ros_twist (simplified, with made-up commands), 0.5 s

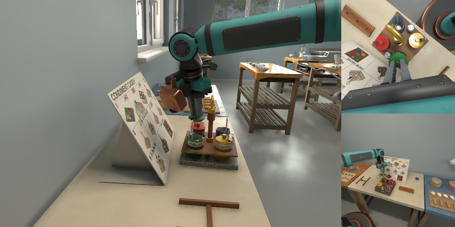R 575 -164 172, -15 -21 -97, -83 56 0, 13. Camera 503 576 408, 20 -93 -31, -98 -21 1

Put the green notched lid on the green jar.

twist: {linear: {x: -0.001, y: 0.000, z: -0.004}, angular: {x: 0.00, y: 0.00, z: 0.02}}
gripper: {position: 0.000}
